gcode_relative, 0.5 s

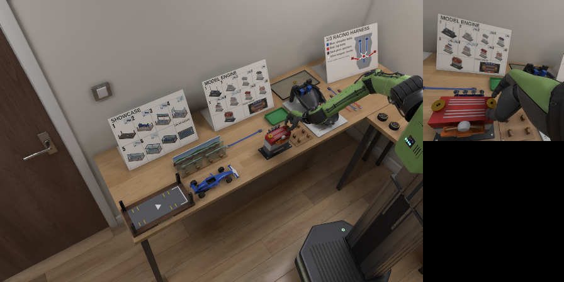R 301 -526 150, 36 -3 -93, -5 -100 1, 17, tips 15 25 124, 16 70 126, 6 43 74, -10 40 66. Base. Camera 924 547 1447, -12 -63 -77, -98 20 0

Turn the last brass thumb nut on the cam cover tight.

G91 G1 X0.7 Y-0.3 Z-0.2 A0.5 B6.7 C39.7 S8.9
M100 (thumb) -0.1 5.2 0.0
M100 (index) -0.9 -5.7 0.0
